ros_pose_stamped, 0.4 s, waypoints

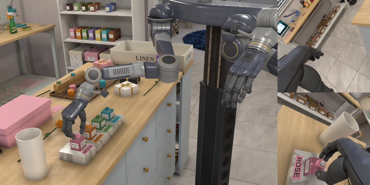R 629 -119 104, 2 0 -100, 100 9 2, 28, tips 15 25 125, 23 68 126, 6 68 125, -10 40 64, -21 39 58. L 356 401 349, 0 0 -100, -100 0 0, 96, tips 15 12 123, 21 -106 124, 4 -106 125, -13 -107 122, -28 -104 102. Base. Camera 1103 858 737, -58 -71 -40, -77 64 -3
right_pose: {position: {x: 0.6292, y: -0.1189, z: 0.1042}, orientation: {x: 0.674, y: 0.739, z: 0.006, w: 0.007}}
right_gripper: {position: 0.0282}
right_thumb: {thumb_x: 0.0147, thumb_y: 0.0249, thumb_z: 0.1246}
right_index: {index_x: 0.0234, index_y: 0.0681, index_z: 0.1256}
right_middle: {middle_x: 0.0065, middle_y: 0.0682, middle_z: 0.1254}
right_ring: {ring_x: -0.0098, ring_y: 0.0398, ring_z: 0.0640}
right_little: {little_x: -0.0211, little_y: 0.0393, little_z: 0.0582}
left_pose: {position: {x: 0.3559, y: 0.4011, z: 0.3493}, orientation: {x: 0.707, y: -0.707, z: 0.000, w: 0.002}}
left_gripper: {position: 0.0960}
left_thumb: {thumb_x: 0.0151, thumb_y: 0.0120, thumb_z: 0.1231}
left_index: {index_x: 0.0211, index_y: -0.1057, index_z: 0.1242}
left_middle: {middle_x: 0.0040, middle_y: -0.1062, middle_z: 0.1253}
left_ring: {ring_x: -0.0125, ring_y: -0.1069, ring_z: 0.1215}
left_little: {little_x: -0.0281, little_y: -0.1044, little_z: 0.1022}
base: {forward: 0.0000, left: 0.0000, turn_left: 0.000}

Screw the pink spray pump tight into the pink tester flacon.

right_pose: {position: {x: 0.6292, y: -0.1173, z: 0.1045}, orientation: {x: 0.308, y: 0.951, z: 0.010, w: 0.002}}
right_gripper: {position: 0.0281}
right_thumb: {thumb_x: 0.0147, thumb_y: 0.0247, thumb_z: 0.1247}
right_index: {index_x: 0.0231, index_y: 0.0682, index_z: 0.1256}
right_middle: {middle_x: 0.0065, middle_y: 0.0683, middle_z: 0.1254}
right_ring: {ring_x: -0.0098, ring_y: 0.0398, ring_z: 0.0660}
right_little: {little_x: -0.0207, little_y: 0.0395, little_z: 0.0594}
left_pose: {position: {x: 0.3562, y: 0.4010, z: 0.3493}, orientation: {x: 0.707, y: -0.708, z: 0.000, w: 0.001}}
